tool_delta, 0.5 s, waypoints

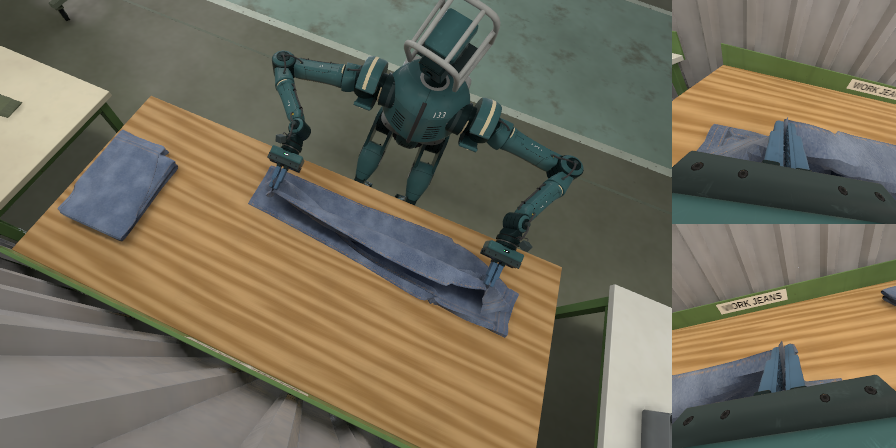R -129 951 532, -37 31 -88, -92 -1 39, 6. L 561 960 221, -41 32 -85, -90 0 43, 4. Base. Camera 1112, 7 92 39, 100 -8 0

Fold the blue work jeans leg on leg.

R551503547500514500498 L547496543502515499496
